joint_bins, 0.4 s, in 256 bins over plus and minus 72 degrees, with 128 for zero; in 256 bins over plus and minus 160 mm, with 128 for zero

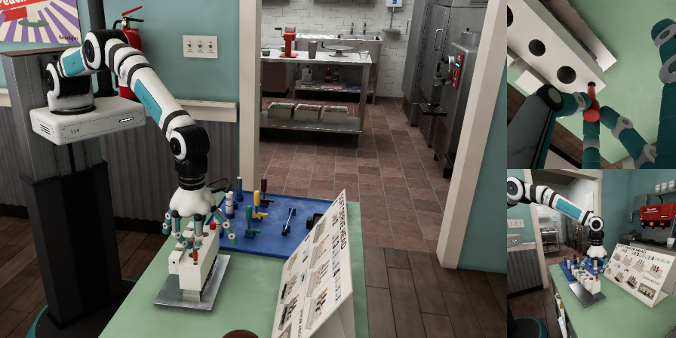R joints 4 63 56 0 61 57, 768 -56 184, 1 -1 -100, 48 -88 1, 12, tips 0 -14 145, 89 -29 145, 9 11 146, -8 11 146, -89 -29 145. Torso joints 818. Camera 1489 -605 756, -64 66 -39, 72 70 1

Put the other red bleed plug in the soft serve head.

128 131 127 128 126 128 0 128 128 128 128 128 128 128 128 128 128 128 128 128 128 128 128
